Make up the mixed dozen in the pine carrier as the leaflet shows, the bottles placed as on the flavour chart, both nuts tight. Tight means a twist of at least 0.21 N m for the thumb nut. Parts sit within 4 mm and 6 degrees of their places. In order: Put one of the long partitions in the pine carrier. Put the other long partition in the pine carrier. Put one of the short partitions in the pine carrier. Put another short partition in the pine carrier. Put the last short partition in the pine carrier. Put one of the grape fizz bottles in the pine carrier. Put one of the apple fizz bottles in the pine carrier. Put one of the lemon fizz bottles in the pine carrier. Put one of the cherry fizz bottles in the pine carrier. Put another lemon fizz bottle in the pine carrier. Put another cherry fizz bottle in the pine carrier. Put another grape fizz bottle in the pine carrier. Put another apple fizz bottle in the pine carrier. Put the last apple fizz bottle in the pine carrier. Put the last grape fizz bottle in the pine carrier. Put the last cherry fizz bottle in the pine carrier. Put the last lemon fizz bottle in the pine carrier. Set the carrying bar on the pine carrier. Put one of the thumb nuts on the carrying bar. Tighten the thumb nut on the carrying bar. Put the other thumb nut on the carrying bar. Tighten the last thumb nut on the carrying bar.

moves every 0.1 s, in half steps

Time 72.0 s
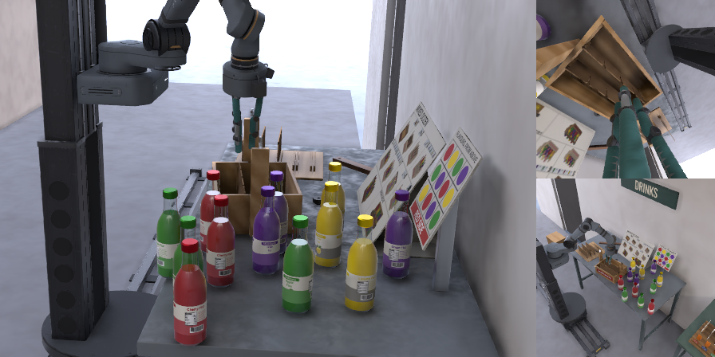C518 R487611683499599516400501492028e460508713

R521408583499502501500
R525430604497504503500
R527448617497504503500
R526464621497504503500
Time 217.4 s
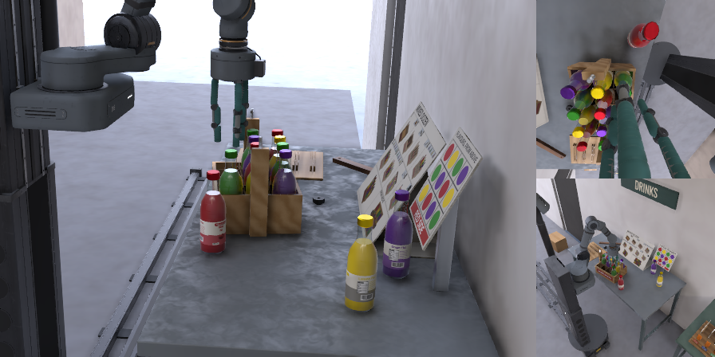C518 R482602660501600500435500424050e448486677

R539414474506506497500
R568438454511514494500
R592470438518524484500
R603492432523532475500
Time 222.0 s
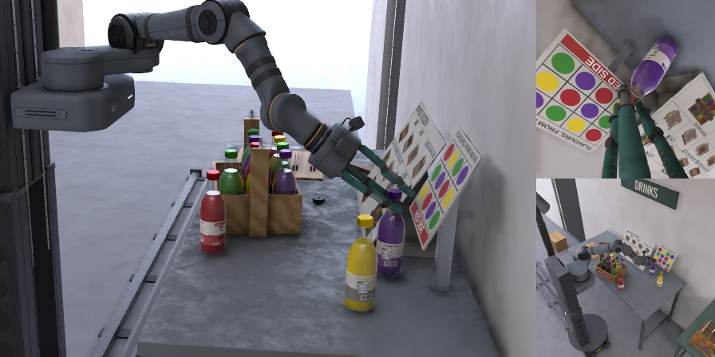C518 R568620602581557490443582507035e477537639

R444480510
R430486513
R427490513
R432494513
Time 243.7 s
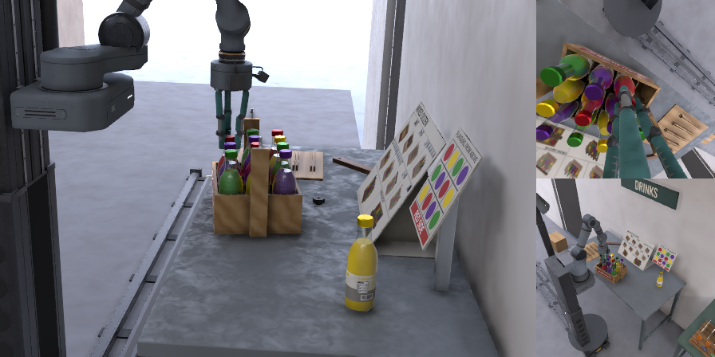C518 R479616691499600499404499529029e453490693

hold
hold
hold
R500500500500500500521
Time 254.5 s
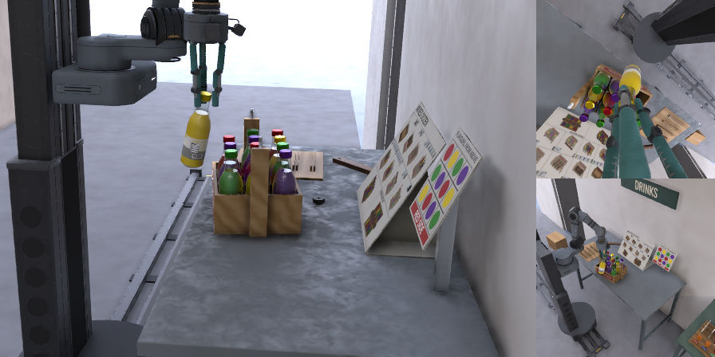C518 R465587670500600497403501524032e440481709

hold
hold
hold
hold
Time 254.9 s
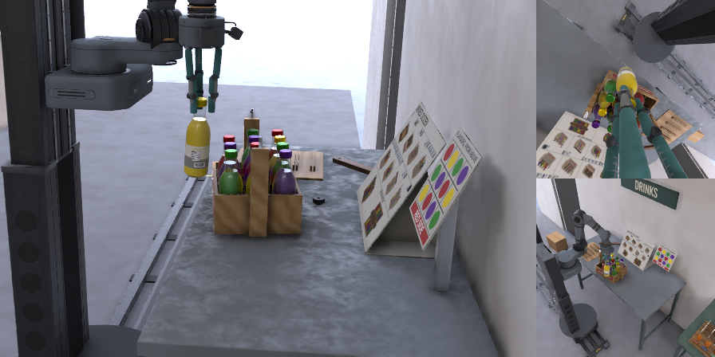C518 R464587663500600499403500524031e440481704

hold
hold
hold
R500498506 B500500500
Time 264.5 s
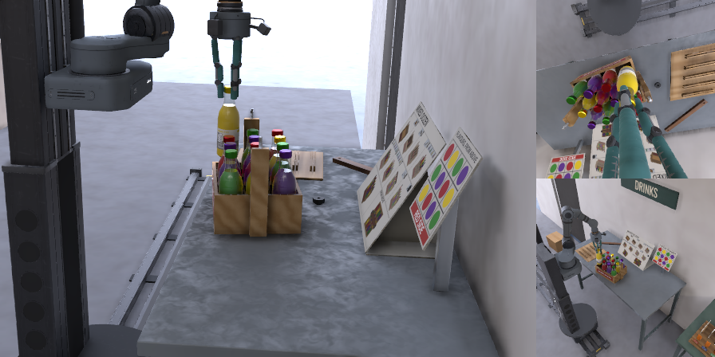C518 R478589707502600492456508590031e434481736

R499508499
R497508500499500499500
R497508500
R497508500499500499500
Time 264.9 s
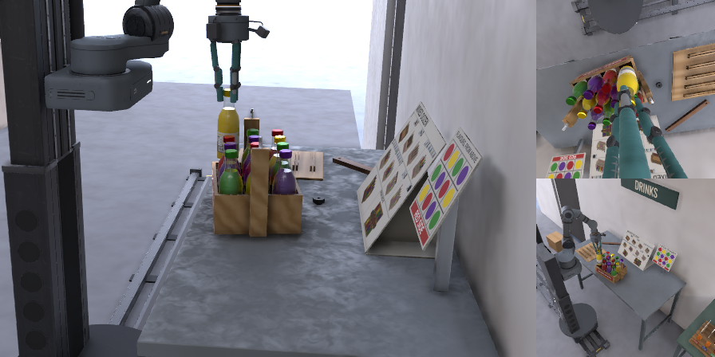C518 R478591706504600491456510589031e435482736

R497508500
R499508499497500500500
R499508499
R500508500
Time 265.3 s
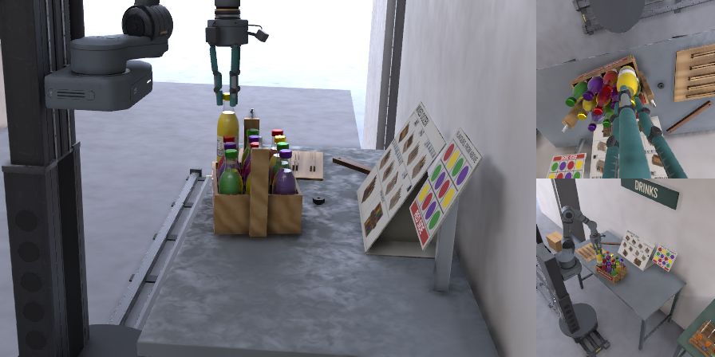C518 R478593706504599489457512589031e436482736

R500508500
R500508500
R499508501
hold
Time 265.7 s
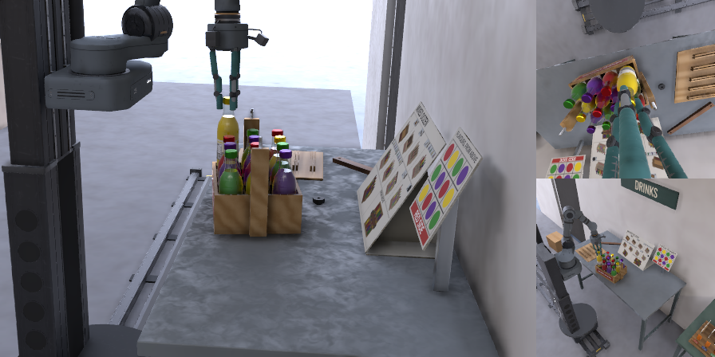C518 R478596706504599489456512589031e437482735

hold
hold
R500498500
R500508500
R500520500
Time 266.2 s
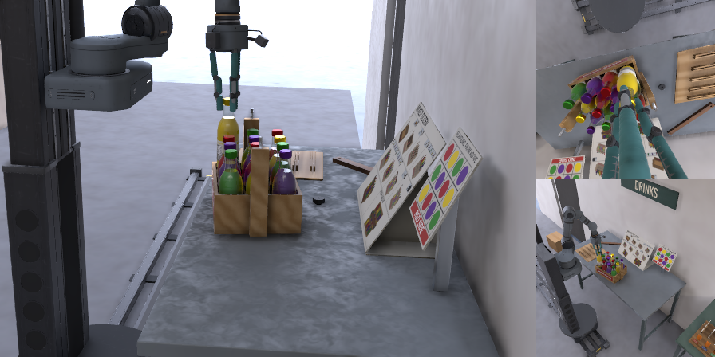C518 R478597706504599489456512589031e438483734

R500530500
R500536500
R497540500
R497542500e528520488
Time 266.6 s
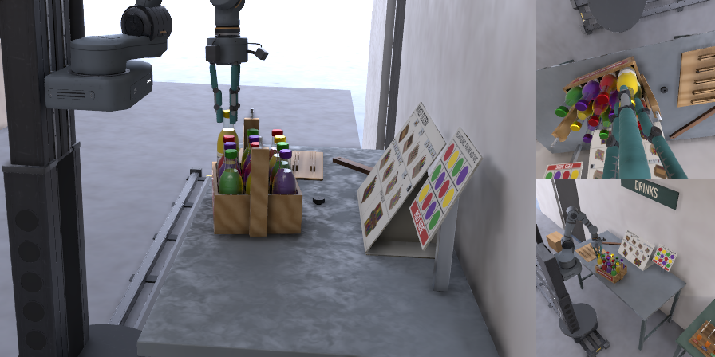C518 R478606706504599489456512589030e444485731

R499542501e528522488
R499538501e525520488
R500530500
R499522499
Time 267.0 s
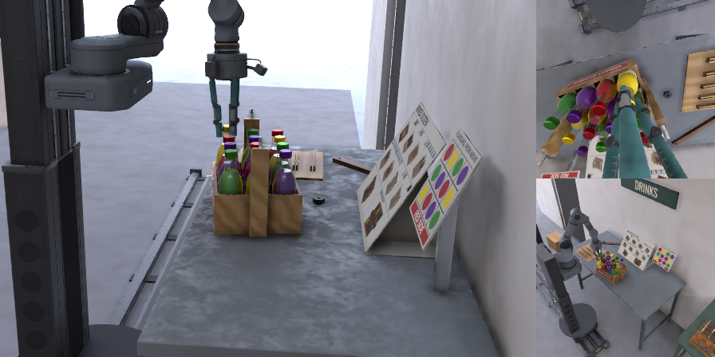C518 R478615706504599489456512589030e450490729

R499514499
R499508501
hold
R500502500
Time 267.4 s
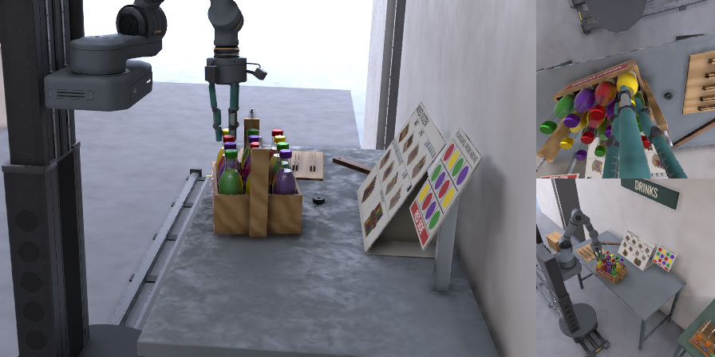C518 R478617706504599489456512589030e451491728

hold
hold
hold
hold
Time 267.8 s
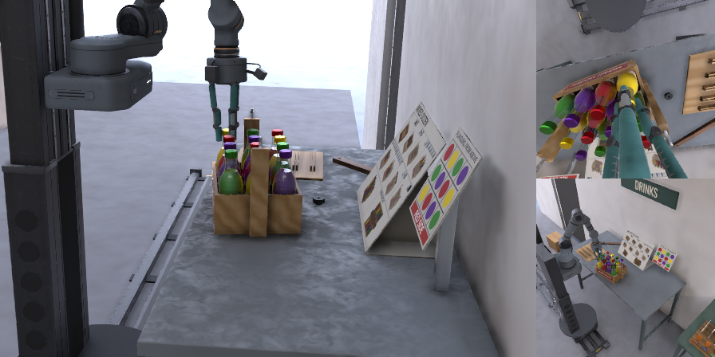C518 R478617706504599489456511589030e451491728

hold
hold
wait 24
R500502500500500500529
hold
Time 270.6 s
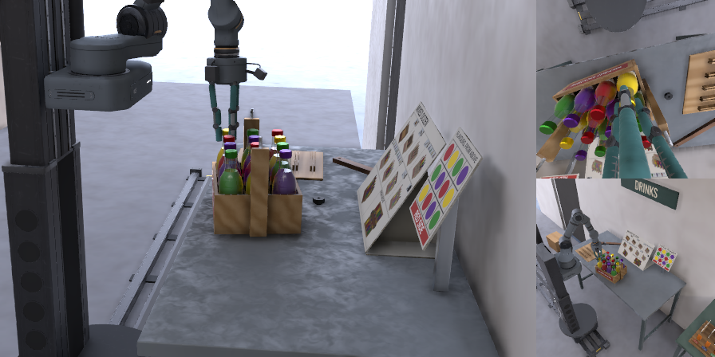C518 R478617706504599489457511589032e451491728

hold
hold
hold
hold
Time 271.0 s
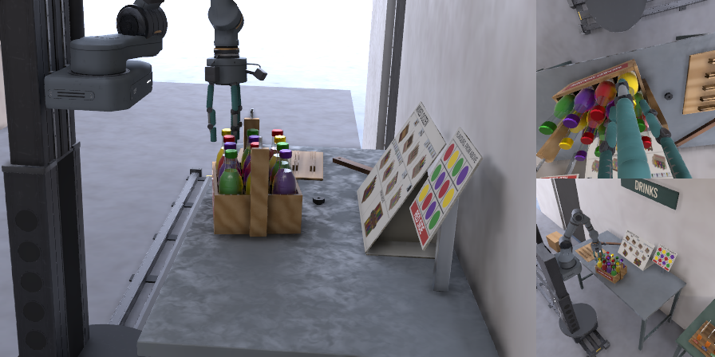C518 R478617706504599489456511589060e451491728

R500496500
R499476501
R499454504e460478525
R499430504
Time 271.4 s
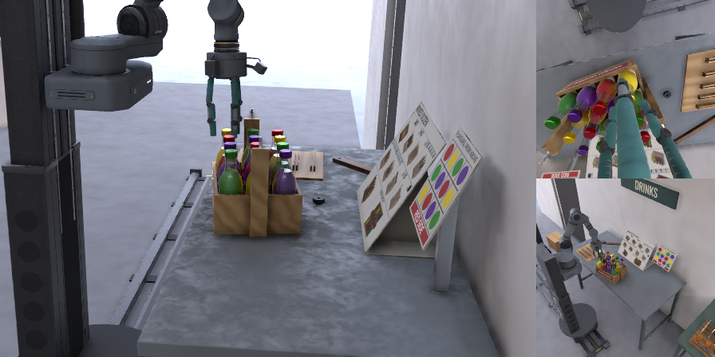C518 R478612707504599489456511589060e447489730

R500410506
R510400507500498500500
R523400511501494501500
R542436523503476503500
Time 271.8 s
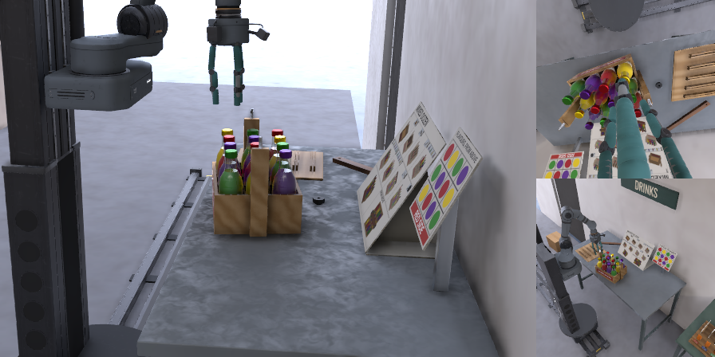C518 R480590709505599489455512588060e434482738

R559478534504458504500
R563502535504452504500
R556510531506450503500
R547512528504450501500
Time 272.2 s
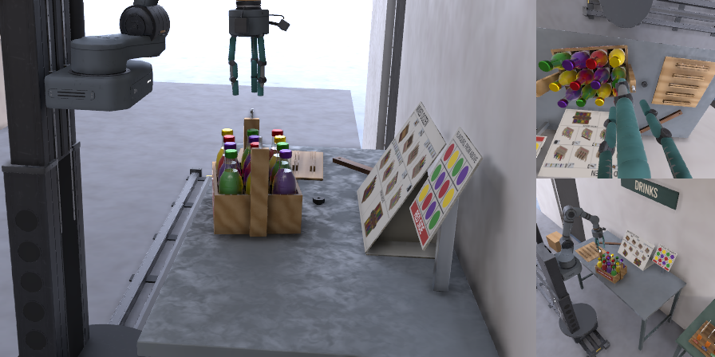C518 R492588716505600494427508568060e441484737

R546514527504450501500
R547518526504450501500
R547522526503450503500
R546524527503450503500
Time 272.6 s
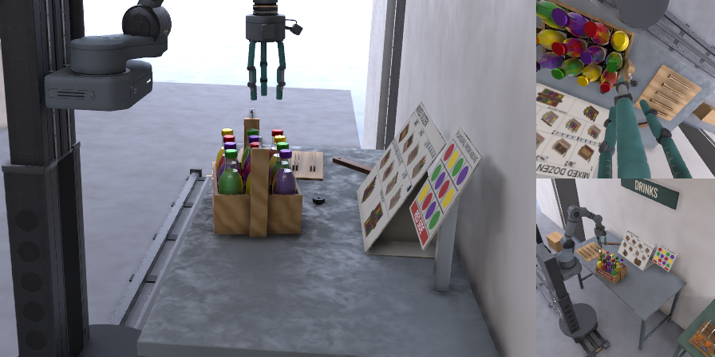C518 R502592722503600497407504536060e451487736

R546526527503450503500
R550534528503452503500
R556542531503454503500
R555548530501462501500
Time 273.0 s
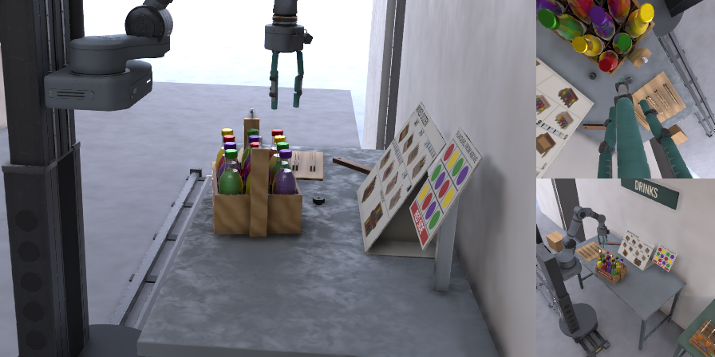C518 R514599728500600500400500499060e465493736

R547552526500474500500
R530546518501488499500
R516536509
R507518504
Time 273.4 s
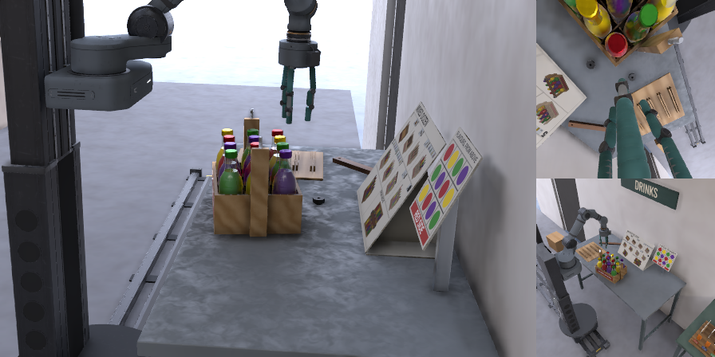C518 R521609732499600500401499487060e475500737

hold
R500500500
hold
B500501500
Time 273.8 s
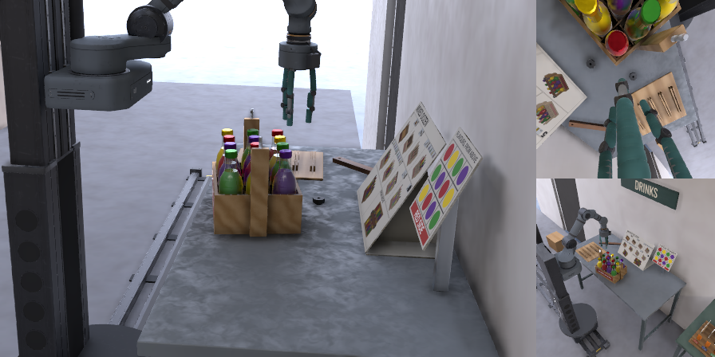C518 R521610733500600500401500487060e475500737

B499508500
R500500500 B499520500
B499534500
B498547499
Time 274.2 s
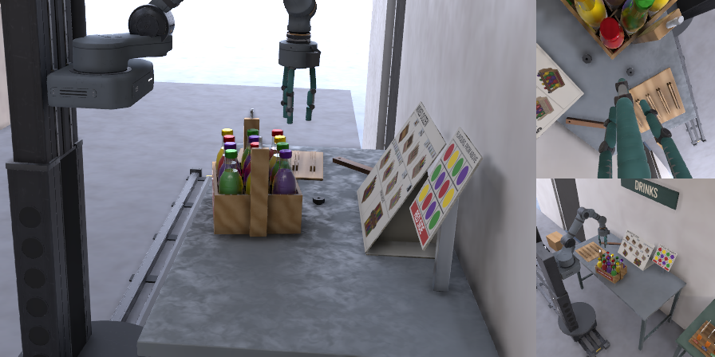C518 R522610740500600501401500487060e475500745

B498555499
B498558500
B498558500
B498554499
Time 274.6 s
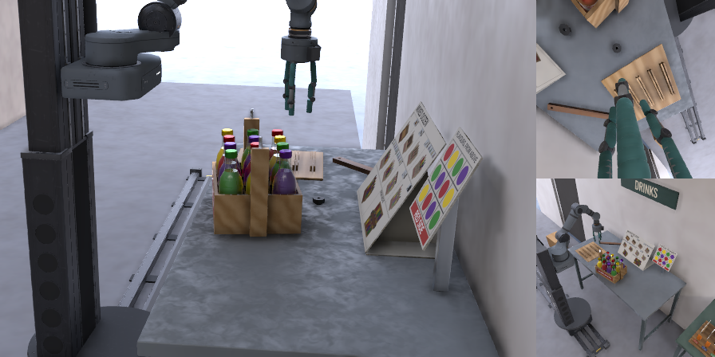C518 R523610763500600500401500487060e477500770

B498546499
B499535500
B499521500
B499508500
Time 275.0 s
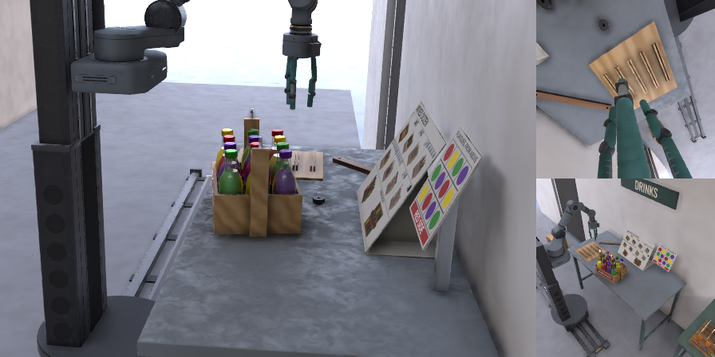C518 R525610782500600500401500487060e478500786

hold
hold
hold
hold
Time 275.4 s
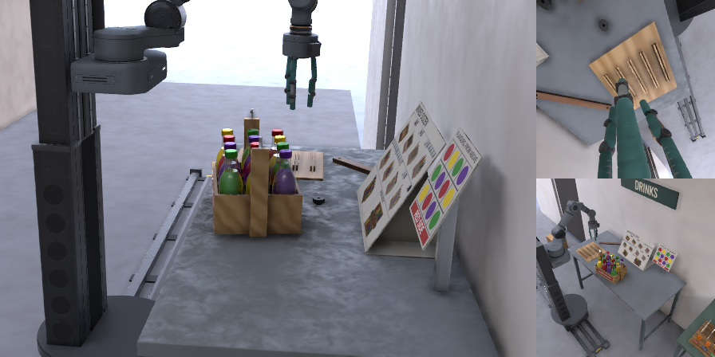C518 R525610781500600500401500487060e478500786

hold
hold
hold
R500506500
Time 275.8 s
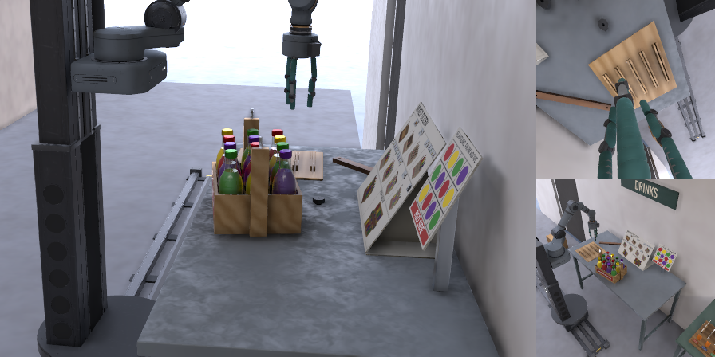C518 R525610782500600500401500487060e478500786

R500516500e500516500
R500526500e497528500
R500524500e497526500
R500512500
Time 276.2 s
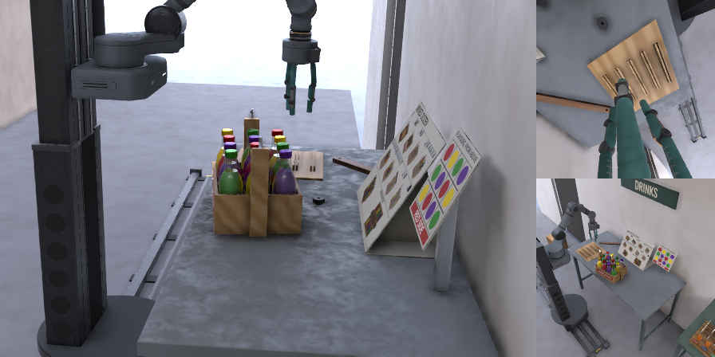C518 R525615782500600500401500487060e478505786

hold
hold
hold
R518502504500496500500
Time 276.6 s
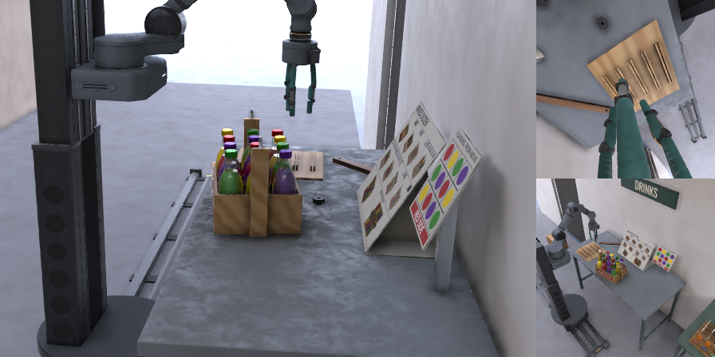C518 R525615782500600500401500487060e478505786

R541506506501492499500
R561522508501484496500
R575538511501474493500
R585550515503466491500
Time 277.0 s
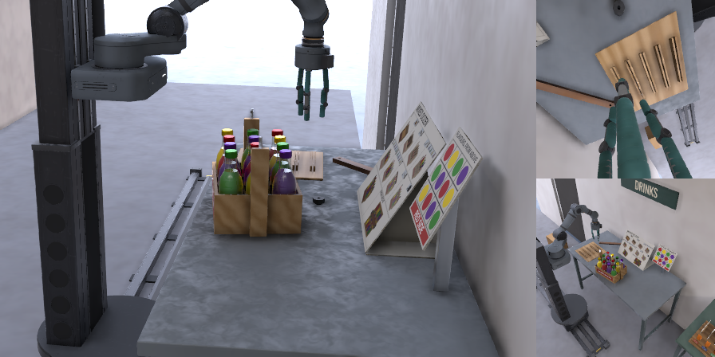C518 R537619783502600501403502475060e487512785

R591560515504460490500
R592566513505460489500
R589566513505462489500
R582566512504468490500
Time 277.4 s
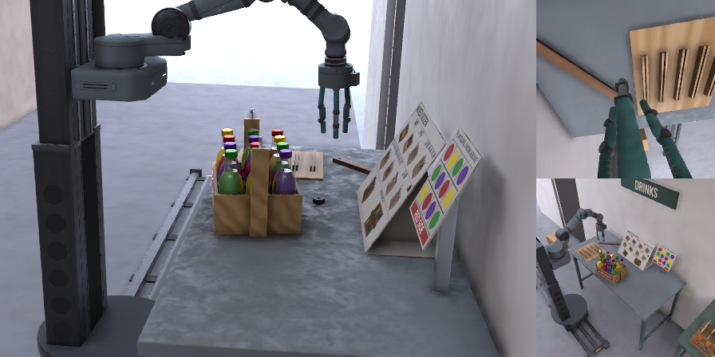C518 R557633786506600504415508448060e501530783

R570562511504476493500
R554552507504486493500
R540542505503494494500
R524526504
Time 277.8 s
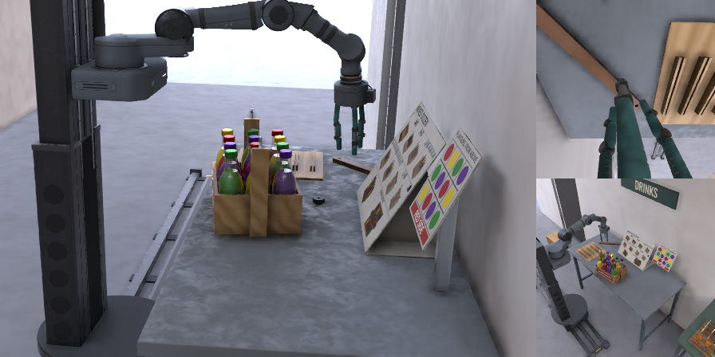C518 R568644788508599507422511439060e508548781

R511514503
R504506501
hold
hold
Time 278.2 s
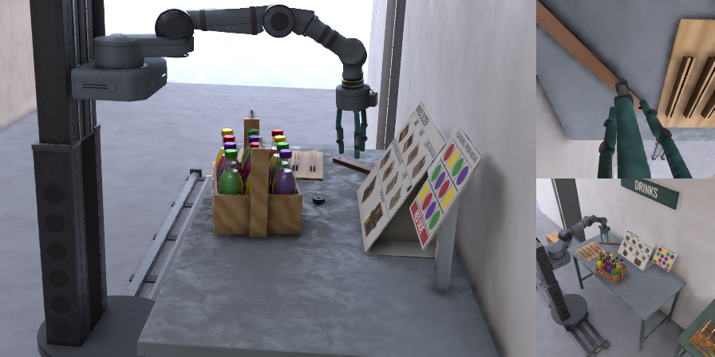C518 R570647788509599507422512438060e508551780

R503516500
R503532500
R504540498
R504540498
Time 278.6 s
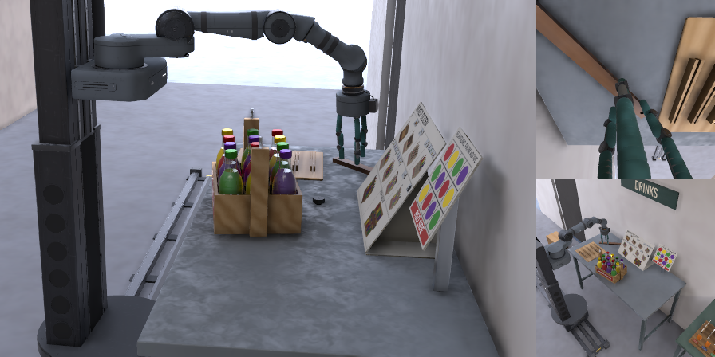C518 R570652788509599507422512438060e509557780

R503530500
R504518498
R503510500
hold
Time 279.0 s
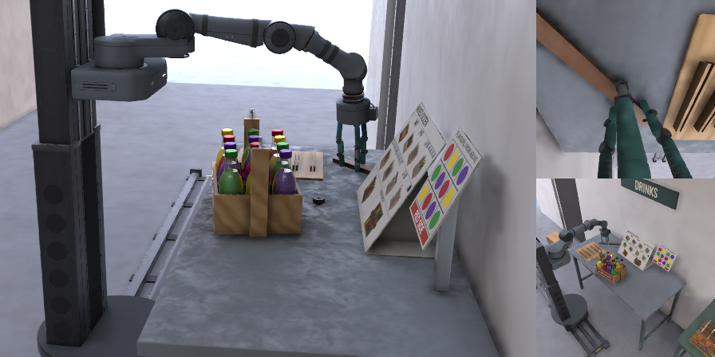C518 R571657788509599507422512438060e509562779

hold
hold
R500500500500500500460
R500500500500500500460
R500500500500500500460
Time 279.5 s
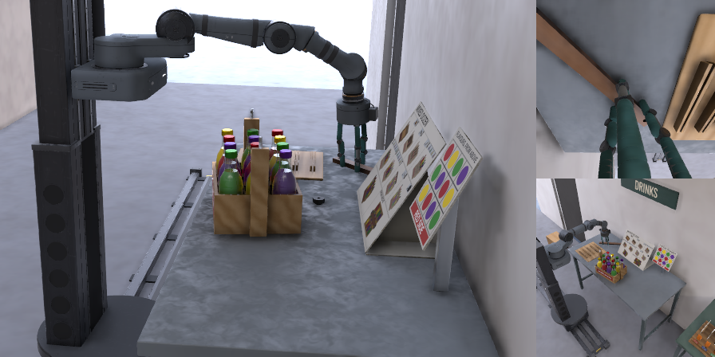C518 R571657788509599507422512438053e509562779

R500500500500500500460
R500500500500500500460
R500500500500500500490
R500488500500500500490
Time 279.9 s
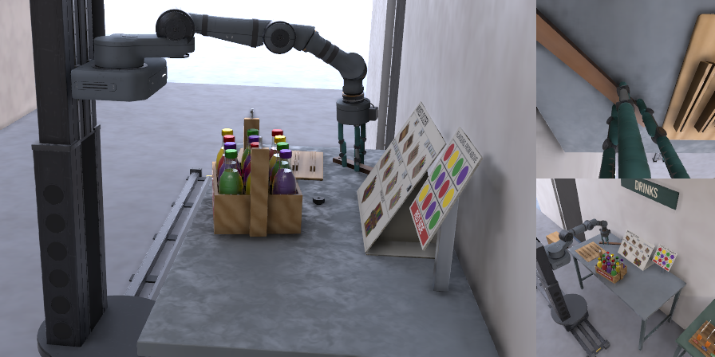C518 R571657788510599507422512438045e509562779

R500464500500500500490
R500436500
R499412501
R500394500
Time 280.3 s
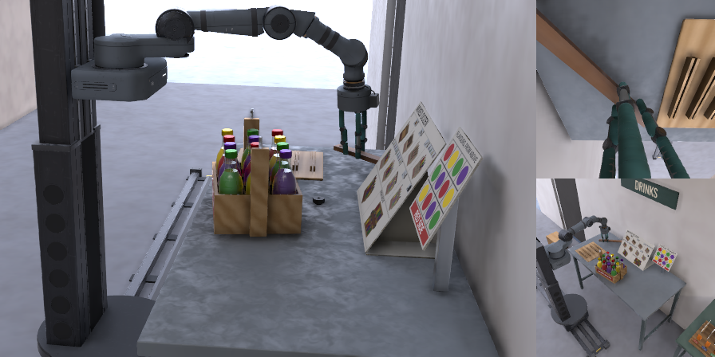C518 R571644788510599508422513439044e509550780

R500382500
R497378500
R497374500
R496376499
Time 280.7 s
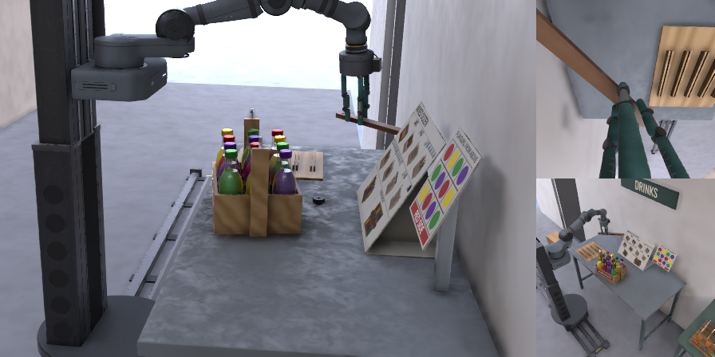C518 R571618788510599507422513439044e505535779

R494376497
R480386484
R459404459501504501500
R439426434501508501500
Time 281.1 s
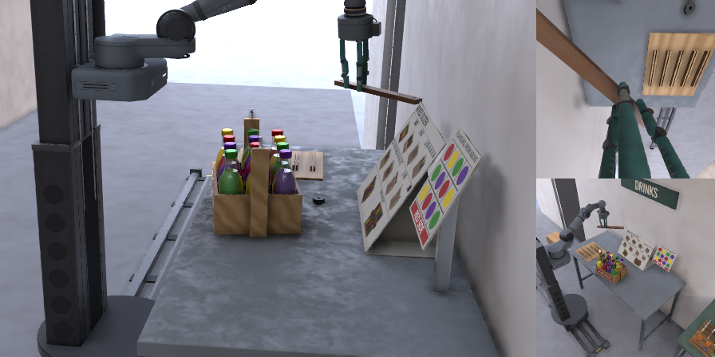C518 R567593784510599508422513439044e500521776

R424444420500512503500e428410471
R417458413499516501500
R413468415497518503500
R413474412499518504500
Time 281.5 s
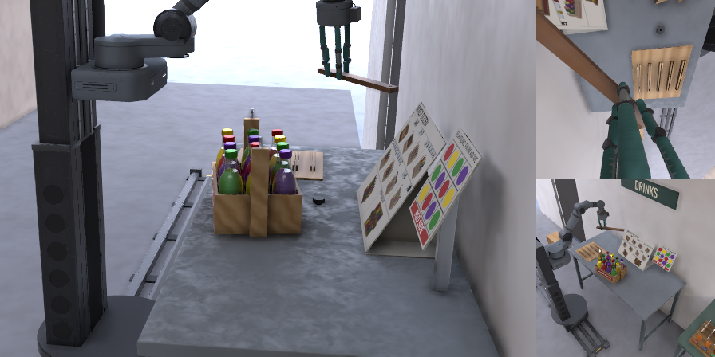C518 R549583766512599507415514449044e483502769

R414478410499520504500
R413484409500524503500
R411488410500524503500
R411492408497524503500
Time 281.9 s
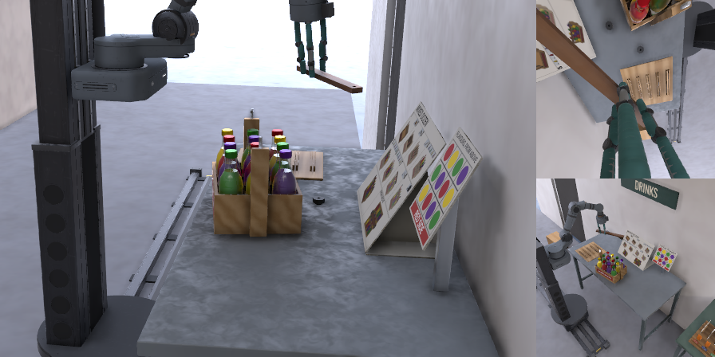C518 R530580746513599505408514463044e467493763

R413496406497524503500
R413500406500522503500
R413504409500522503500
R413510409500520503500
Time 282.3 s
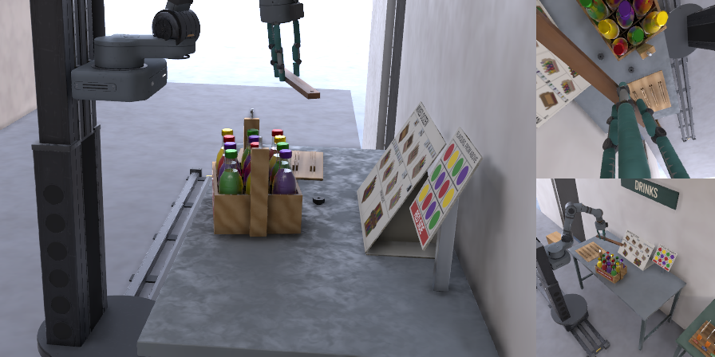C518 R513579729513599503403513477044e455488757

R414514410499518501500
R419522414499516501500
R424530423499512501500
R440536438
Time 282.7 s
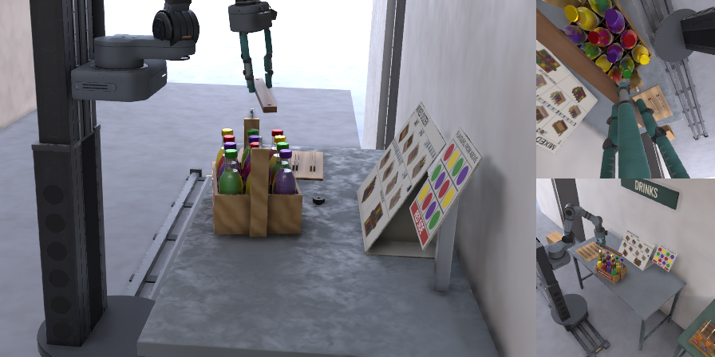C518 R495583710513599502401513490044e450487749

R458538457499502501500
R477532475
R490520490
R497510497
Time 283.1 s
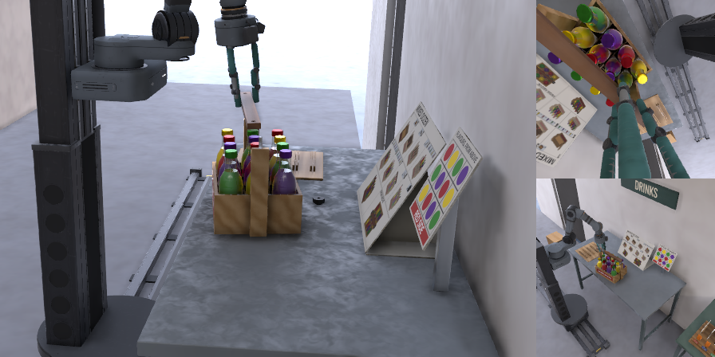C518 R486591702513599502401513492044e450488744

R500504500
hold
hold
hold
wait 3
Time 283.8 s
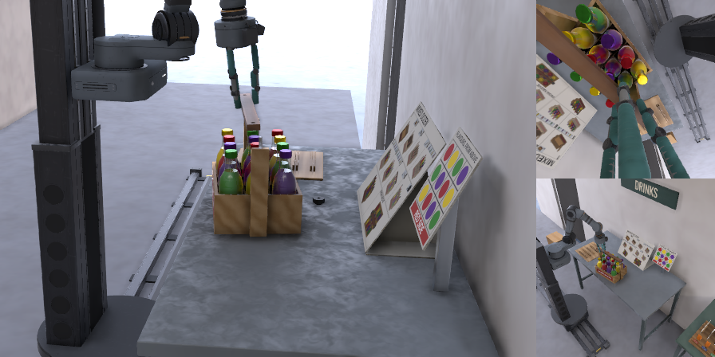C518 R486592702513599501401513492044e450488744

R508504500500500494500
R517508500500502489500
R518510501501502487500
R518512501501500487500
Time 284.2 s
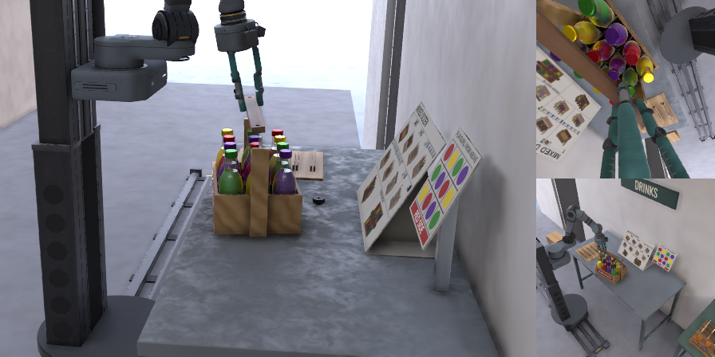C518 R489594702519598502402519493044e450489743

R511512500
R503508500500500497500
R500504500
hold
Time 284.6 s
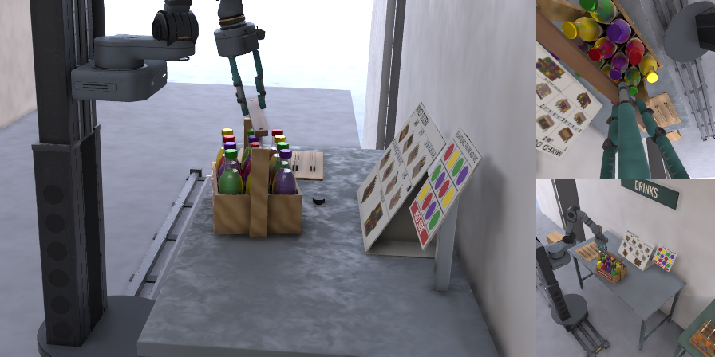C518 R491596702522597502403522493044e450489742

hold
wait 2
R500500503501500490500
R502504504504500476500
R500506500502500474500
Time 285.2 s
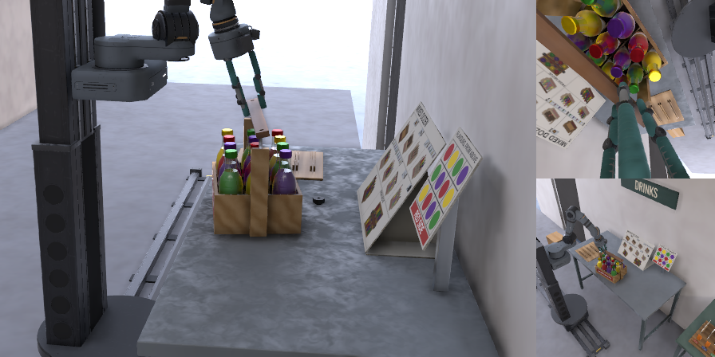C518 R491596702530595503405531493044e448489741

R499508499
R500510500500502497500
R501512501
R500500500500500500500
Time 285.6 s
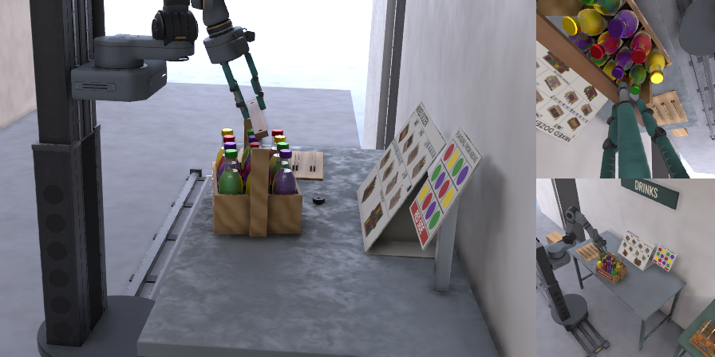C518 R491597702536593503407536493044e447489740

hold
hold
hold
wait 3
R501502501
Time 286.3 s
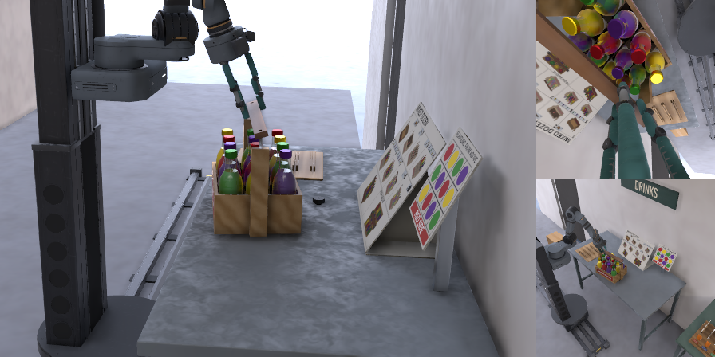C518 R491597702536593503407536493044e447489740

R503502500
R503504500
hold
hold
R504504501501500501500
